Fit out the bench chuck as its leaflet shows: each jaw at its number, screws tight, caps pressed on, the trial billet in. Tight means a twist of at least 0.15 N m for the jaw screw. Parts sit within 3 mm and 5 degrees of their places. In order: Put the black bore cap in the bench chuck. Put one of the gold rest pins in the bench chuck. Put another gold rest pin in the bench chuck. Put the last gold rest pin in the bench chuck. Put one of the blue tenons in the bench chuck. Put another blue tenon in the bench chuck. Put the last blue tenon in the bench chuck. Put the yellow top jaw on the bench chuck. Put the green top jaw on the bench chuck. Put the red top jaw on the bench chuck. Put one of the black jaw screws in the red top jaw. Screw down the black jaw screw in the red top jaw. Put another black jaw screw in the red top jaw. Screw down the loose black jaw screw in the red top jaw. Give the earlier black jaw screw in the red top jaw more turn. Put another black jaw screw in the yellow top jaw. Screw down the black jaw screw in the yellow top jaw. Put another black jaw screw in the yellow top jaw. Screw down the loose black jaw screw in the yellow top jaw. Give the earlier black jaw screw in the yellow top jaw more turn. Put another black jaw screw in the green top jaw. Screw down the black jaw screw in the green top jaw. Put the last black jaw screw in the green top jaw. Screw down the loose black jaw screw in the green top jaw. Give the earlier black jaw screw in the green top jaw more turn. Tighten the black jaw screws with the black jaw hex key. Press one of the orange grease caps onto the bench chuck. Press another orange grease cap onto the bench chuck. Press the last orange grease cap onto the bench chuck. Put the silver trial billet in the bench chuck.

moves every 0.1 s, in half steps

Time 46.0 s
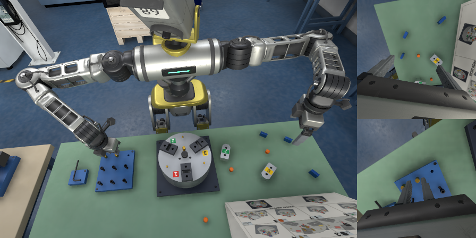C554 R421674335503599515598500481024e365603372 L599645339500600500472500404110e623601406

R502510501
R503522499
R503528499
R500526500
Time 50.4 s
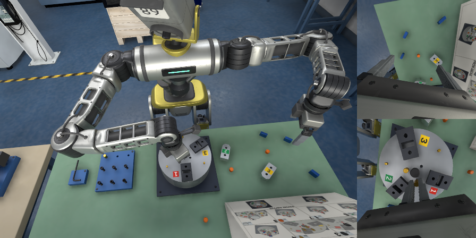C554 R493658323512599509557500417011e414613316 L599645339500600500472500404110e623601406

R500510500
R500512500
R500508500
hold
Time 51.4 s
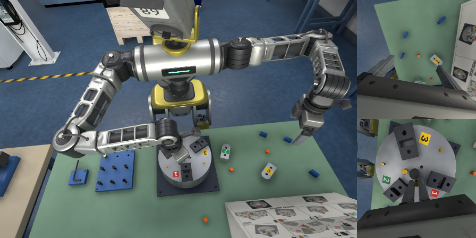C554 R493662323512599509557500418011e414615316 L599645339500600500472500404110e623601406

hold
R500502500
hold
R500502500500500500510
R500502500500500500508
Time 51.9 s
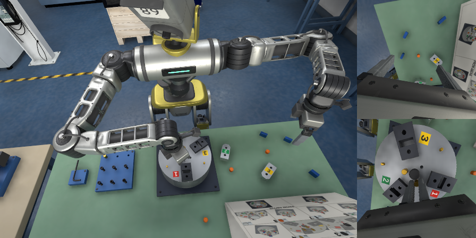C554 R493662323512599509557500418022e414615316 L599645339500600500472500404110e623601406

hold
hold
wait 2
R500492500
R500482500
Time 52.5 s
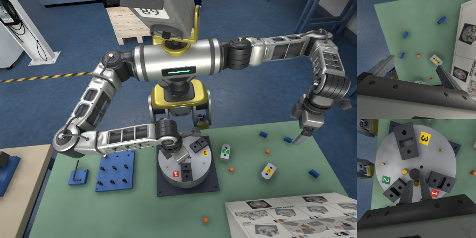C554 R493661323512599509557500417019e414615316 L599645339500600500472500404110e623601406

R500478500
R494478498500502500500
R470482488499510502500
R442488477499520504505
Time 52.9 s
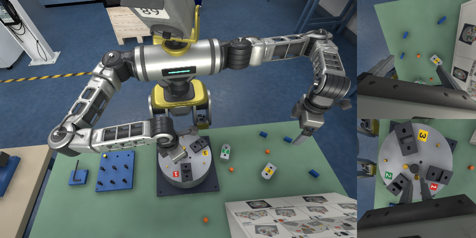C554 R489657321512599508552500415019e412612317 L599645339500600500472500404110e623601406

R417496471499528504500
R402502472499532504500
R396506476498536506500
R396508485498536506500
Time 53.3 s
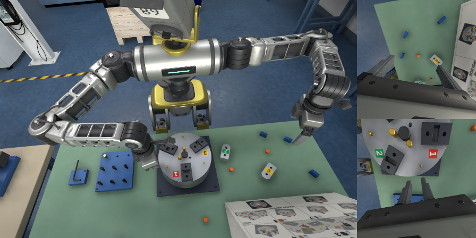C554 R468657315510599504530500404024e394611326 L599645339500600500472500404110e623601406

R395508493498536506500
R393510499498538506500
R394512507500538506500
R397514519500538506500
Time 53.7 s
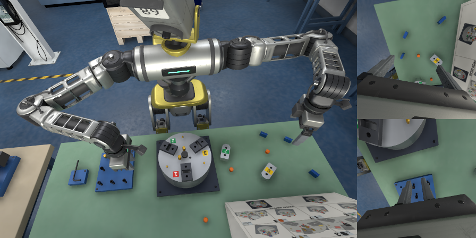C554 R445660316507600500502500400024e377609343 L599645339500600500472500404110e623601406

R398516528500538506500
R400516535500536506500
R404520542502536507500
R409522546503534505500
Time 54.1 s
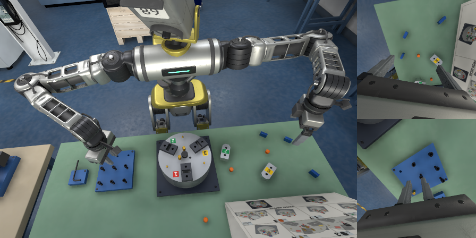C554 R424664324503600499475500403024e366604366 L599645339500600500472500404110e623601406

R419522549501530504500
R430524546501526504500
R447528539501520503500
R463532528501514503500
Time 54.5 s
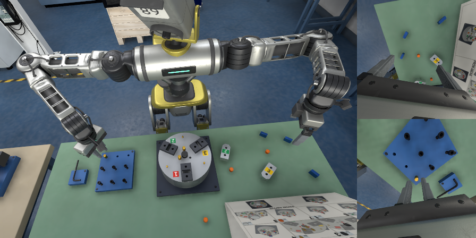C554 R410669333501600500458500409024e364597385 L599645339500600500472500404110e623601406

R480530515501508503500
R494526504
R500516500
R500508500
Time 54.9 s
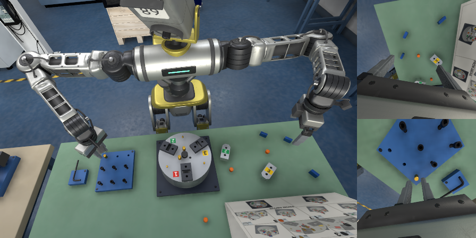C554 R408674334500600500456500410024e364596386 L599645339500600500472500404110e623601406

hold
hold
hold
R500510500
R502520501
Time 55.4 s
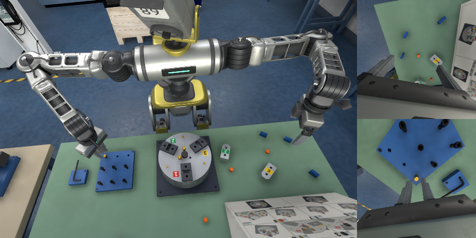C554 R408675334500600500456500410024e364597386 L599645339500600500472500404110e623601406

R502526501
R500526500
R501520498
R500512500
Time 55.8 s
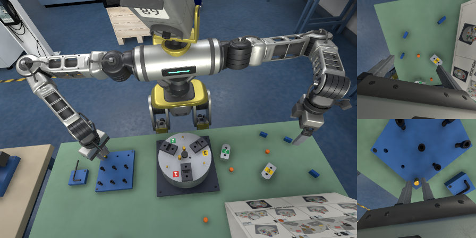C554 R409680334500600500456500410024e364598383 L599645339500600500472500404110e623601406

hold
R500502500
R500500500500500500475
hold
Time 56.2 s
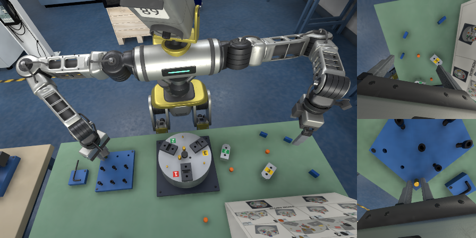C554 R409681334500600500456500410012e364598383 L599645339500600500472500404110e623601406

hold
hold
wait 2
R500490500
R500480500
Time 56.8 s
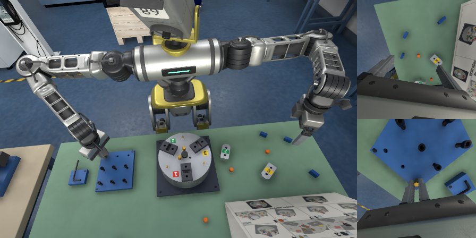C554 R409679334500600500456500410012e364598383 L599645339500600500472500404110e623601406

R500470500e500500513
R503466497e498504512
R525462483
R546460469
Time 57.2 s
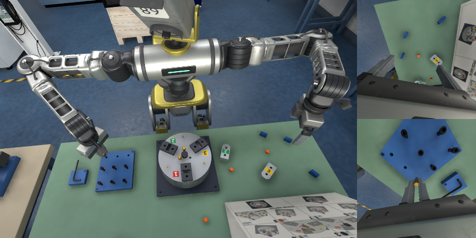C554 R412672332500600500456500410011e364598384 L598645339500600500472500404110e623601406

R566460459
R579458452
R588460455
R592462458
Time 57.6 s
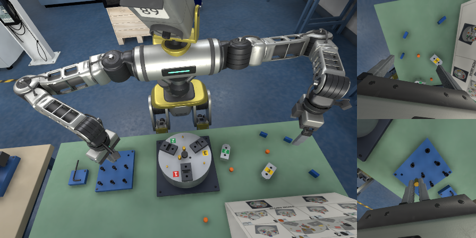C554 R429663322500600500456500410011e367604363 L599645339500600500472500404110e623601406

R594466464
R597470469
R601472474
R603474481e574502404
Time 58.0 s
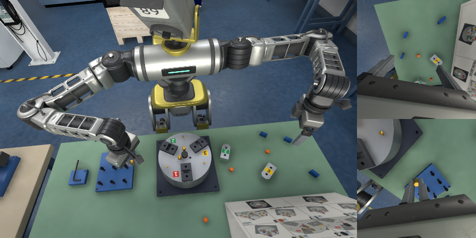C554 R451656316500600500456500410011e380608340 L599645339500600500472500404110e623601406

R605476488
R605478494
R605482501
R605486507
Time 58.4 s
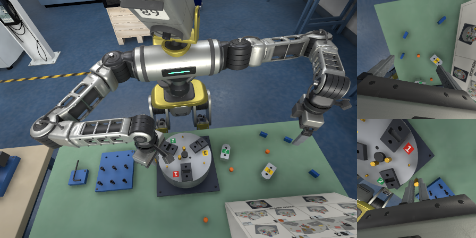C554 R473652315499600501456500410011e400608322 L599645339500600500472500404110e623602406

R604490515
R603494521
R595498525499498497500
R582504525
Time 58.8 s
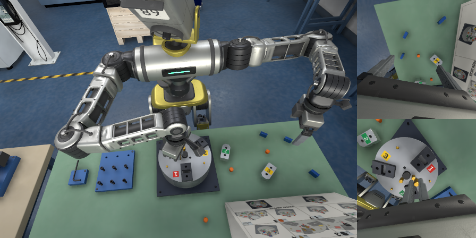C554 R494651320500600500457500410011e421607313 L599645339500600500472500404110e623602406

R565516521
R547524518
R525528508
R508524502
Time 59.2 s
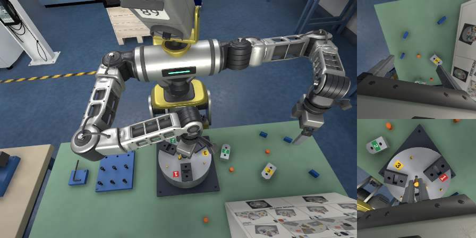C554 R503656323500600500457500410011e432610312 L599645339500600500472500404110e623602406

R500516500
hold
R498502499
hold
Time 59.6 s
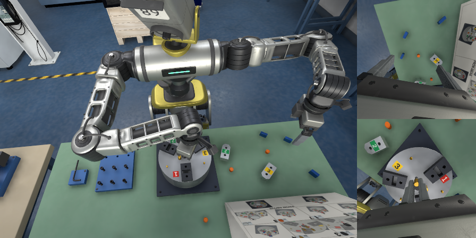C554 R503657323500600500457500410011e432611312 L599645339500600500472500404110e623602406

R500500500
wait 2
R498502499502500501500
R497504501
R497506501502500501500
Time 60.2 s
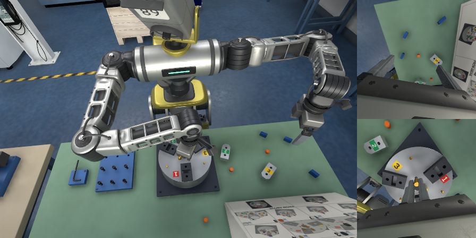C554 R502658323500600501457501410011e432611312 L599645339500600500472500404110e623602406

R499508502
R500512500
R500512500
R500508500
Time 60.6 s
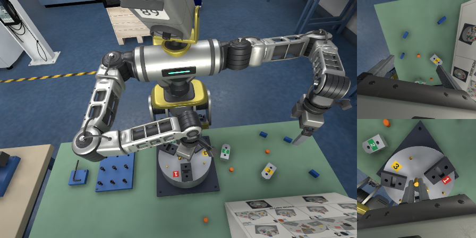C554 R502660323500600501457501410011e431612312 L599645339500600500472500404110e623602406

hold
hold
hold
R500508500
R500514500
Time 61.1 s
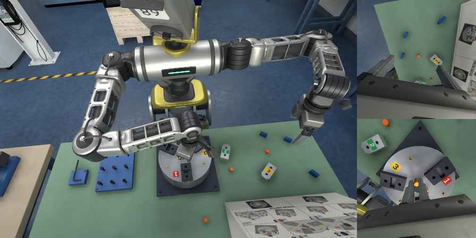C554 R502661323500600501457501410011e431613312 L599645339500600500472500404110e623602406

hold
hold
hold
R500500500500500500510
R500500500500500500508
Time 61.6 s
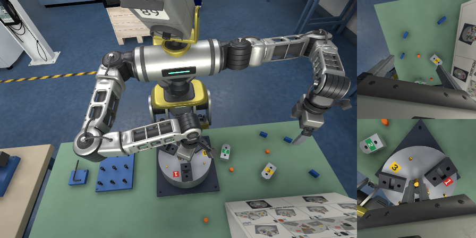C554 R502662323500600501457501410016e431613312 L599645339500600500472500404110e623602406

hold
hold
hold
hold
R500492500 L512506489500506500500
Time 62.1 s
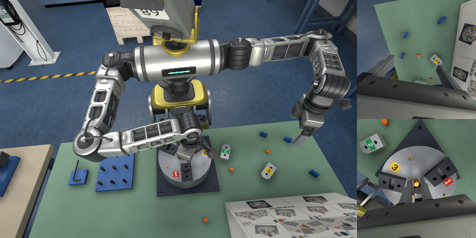C554 R502662323500600501457501410019e431613312 L599645339500600500472500404110e623602406

R500484500 L525514475500516500460
R500480500 L538526462500524500460
R496476499 L547536452500530500460
R475468498 L556546445500534500460
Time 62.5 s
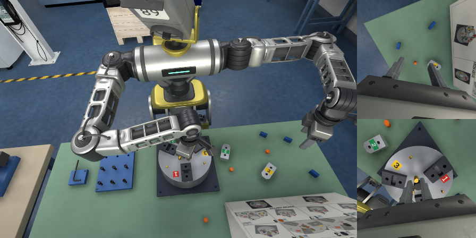C554 R502657323500600501457501410019e431611312 L608651330500600500454500411048e623601401

R449462500 L559554442500538500461
R424464500 L559558442500538500500
R408470499 L557560443498536499500
R398476498 L550560449498532499500e499500451
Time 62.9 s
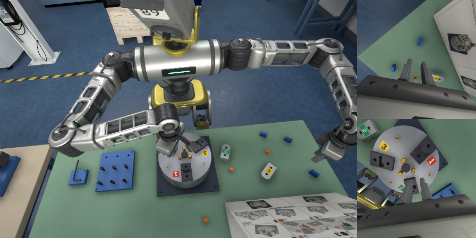C554 R485650323500600501457501410019e416608314 L620664318499600500432500427023e623601391

R395480499 L541560459499526497500e497500453
R397482500 L529556470499518497500e497502463
R397484500 L519550481498512499500e496506473
R396486497 L509538490
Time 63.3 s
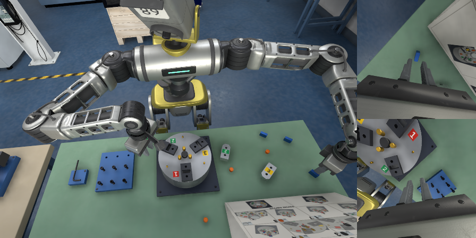C554 R462646323500600501457501410019e394605326 L626675312500600500423500436023e623602382

R395488499499502502500 L503528499500502500500
R395490499 L500516500
R395490499
R395492499
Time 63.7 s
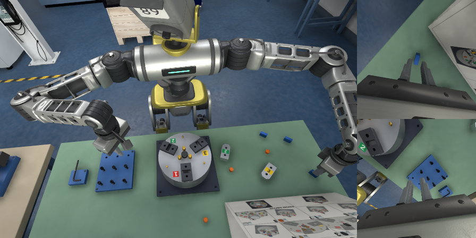C554 R440644322500600501456501410019e376604345 L626678312500600500423500436023e622603381

R395494499500500500500
R395494499
R397496500
R404500498
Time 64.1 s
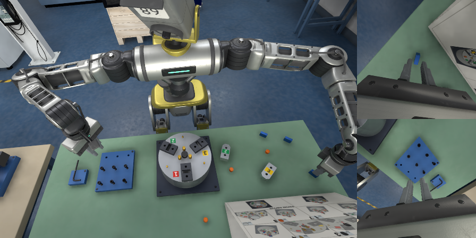C554 R417643322501600500456501410019e366600368 L626678312500600500423500436023e622603381

R412502498
R425504498
R439506499
R456510500
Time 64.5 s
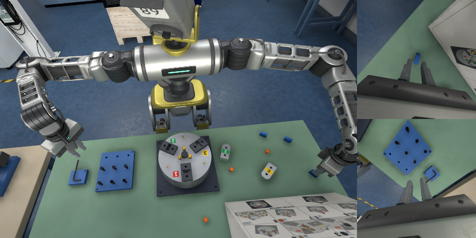C554 R402644322500600500456501410019e364598381 L626678312500600500423500436023e622603381

R470508501
R484504499
hold
hold
hold
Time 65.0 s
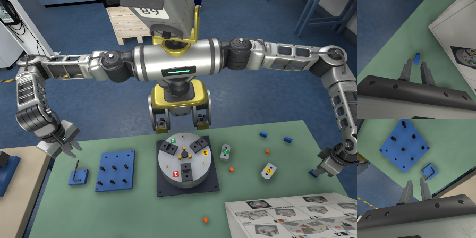C554 R399645322500600500456500410019e364597384 L626678312500600500423500436023e622603381

L501512498500502500500
L501522498
L501524498500502500500
L500520500
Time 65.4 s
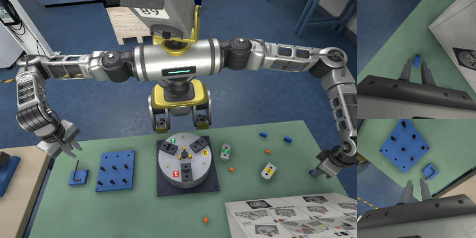C554 R399645322500600500456500410019e364597384 L626681312500600500422500437023e622603380

L500514500
L500508500
L500504500
hold
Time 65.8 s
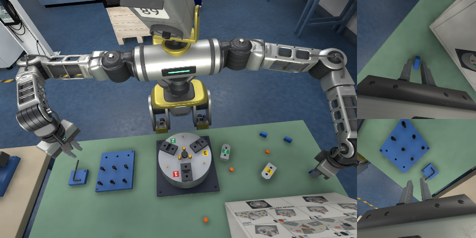C554 R399645322500600500456500410019e364597384 L626684312500600500422500437023e622604379

hold
L500500500500500500476
hold
hold
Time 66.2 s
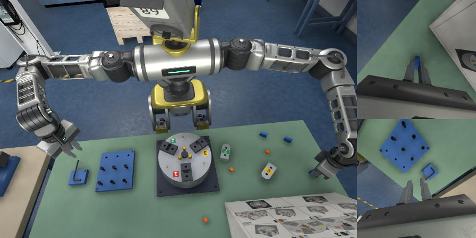C554 R399645322500600500456500410019e364597384 L626684312500600500422500437011e622604379

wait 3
L500488500
L494476498
L469466498500494500500
L439462499500486500500
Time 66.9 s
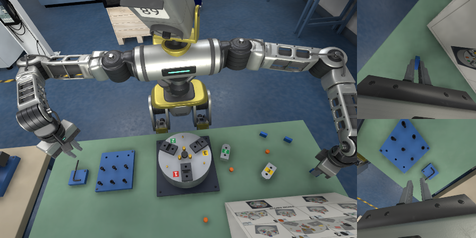C554 R399645322500600500456500410019e364597384 L623679312500600500423500436011e622603380

L417460498500482500500
L402458497500480500500
L396460497500478500500
L396462497500476500500
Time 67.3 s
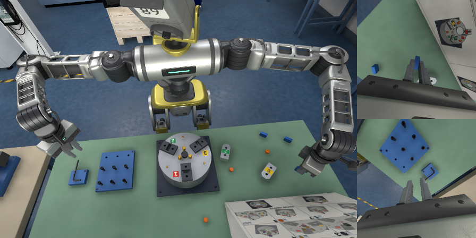C554 R399645322500600500456500410019e364597384 L603671311501600500433500425011e622602379

L396464497499476502500e493488464
Re499506502 L394466497499476502500e490484455
R499502502 L393470499502476501500
L393470499502476501500
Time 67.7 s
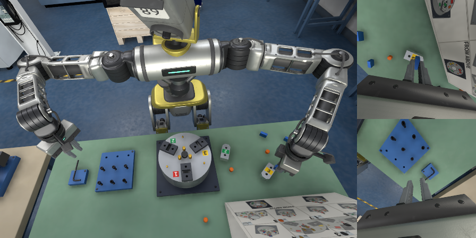C554 R399645322500600500456500410019e364598384 L581663310501600500448500415011e619599370

L392470496499476502500
L392472496499476502500
R500500500 L391474498500476500500
L391476498500476500500e451484425
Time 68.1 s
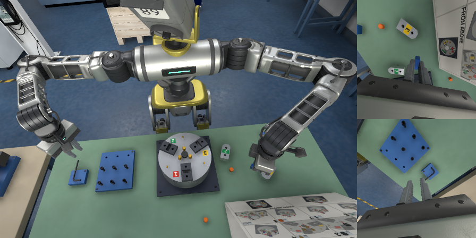C554 R399645322500600500456500410019e364598384 L557657310500600500464500407011e612597356

L391478498500476500500e443480424
L391478498499476502500e437480429
L392480496499476502500
L392482496499476502500
